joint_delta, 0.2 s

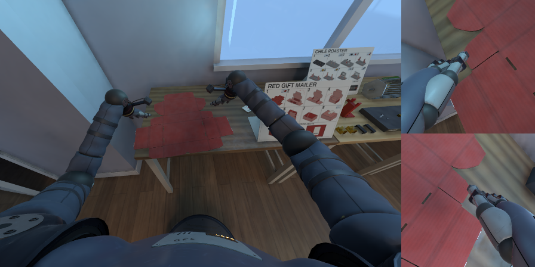R joints 64 11 -54 64 45 -85 23, 647 -61 910, -29 -7 -95, 91 27 -30, 28, tips 56 104 74, 26 141 101, 5 153 102, -18 145 97, -40 123 85. L joints 29 35 -13 96 32 -100 28, 541 344 879, -29 -8 -95, -92 -26 30, 27, tips 55 -104 75, 27 -140 101, 5 -153 102, -18 -145 97, -39 -121 88. Torso joints 700. Base. Head 5 52. Camera 126 7 1405, 61 5 -79, 9 -100 0

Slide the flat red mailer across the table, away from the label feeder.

R489483493451488539482500t500500500i500503496m500500500r500500500l500500500 L493499500499497508500501t500500500i500498496m500500500r501501501l500498497 B500500500
